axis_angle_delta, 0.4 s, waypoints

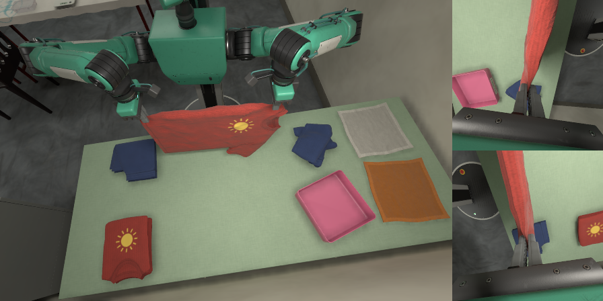R 529 -92 395, -1 0 -100, 100 9 -1, 4. L 489 338 398, 0 0 -100, -100 -8 0, 4. Base. Camera 892 224 947, -40 -7 -91, -3 100 -6

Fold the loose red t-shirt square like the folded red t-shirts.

right position: 0.0 0.0 0.3; rotation: -0.18 -0.98 -0.01 0.7; gripper: 0.0
left position: 0.0 0.0 0.3; rotation: 0.50 0.85 -0.18 0.1; gripper: 0.4
base: 0.0 0.0 0.0
